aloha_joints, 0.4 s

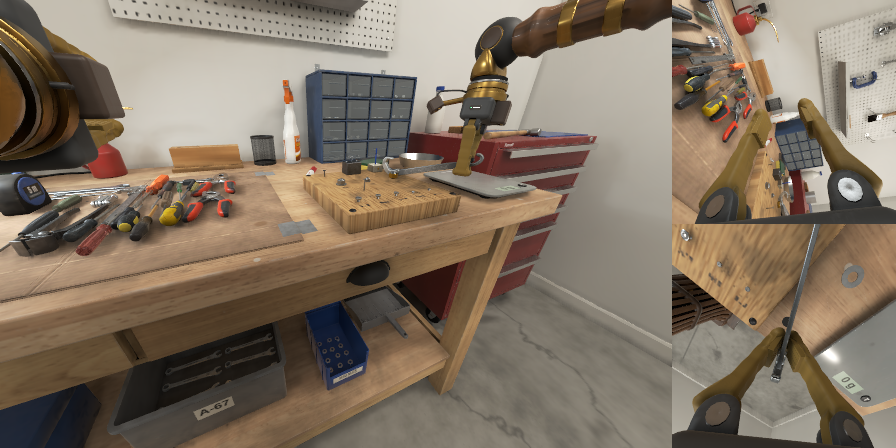R joints 110 63 64 76 110 85 -15, 488 -453 71, -7 15 -99, 43 -89 -16, 0. L joints 115 13 50 134 14 111 44, 481 80 183, 100 5 0, 0 0 100, 36. Torso joints 381. Camera 173 -37 172, 82 -36 -44, -40 -92 1
[2.004, 0.219, 0.881, 2.332, 0.237, 1.934, 0.761, 0.36, 1.913, 1.095, 1.119, 1.335, 1.913, 1.490, -0.270, 0.00, 0.381]

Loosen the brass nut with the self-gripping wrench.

[2.004, 0.219, 0.881, 2.332, 0.236, 1.934, 0.761, 0.36, 1.901, 1.126, 1.128, 1.385, 1.995, 1.462, -0.090, 0.00, 0.381]
